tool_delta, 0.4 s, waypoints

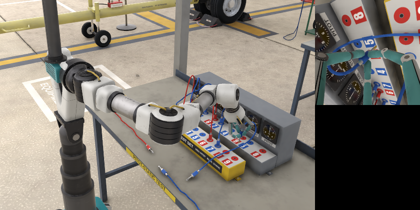R 377 865 1275, 34 87 36, -92 23 33, 10, tips 0 -13 199, 7 3 198, -12 7 199. Base. Camera 1020, 0 49 87, 100 -1 0

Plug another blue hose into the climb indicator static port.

R399546555504499500490t500505498i497499499m507494497 B500500500
